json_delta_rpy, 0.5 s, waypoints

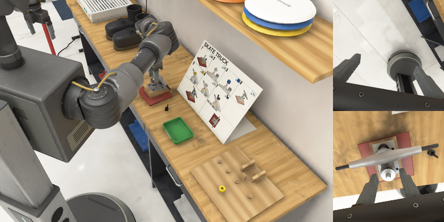R 630 -144 114, -1 0 -100, -58 -82 0, 44. L 510 376 305, 0 0 -100, 0 -100 0, 110. Base. Camera -386 -660 1024, 64 28 -71, 40 -92 -1

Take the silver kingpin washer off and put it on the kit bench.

{"right": {"position": {"x": 0.0, "y": 1.0, "z": -4.3}, "rotation": {"roll": 0.0, "pitch": -0.1, "yaw": 0.0}, "grip": 0.19}, "left": {"position": {"x": -0.3, "y": 0.0, "z": 0.1}}, "base": {"forward": -0.1, "left": 0.0, "turn_left": 0.0}}
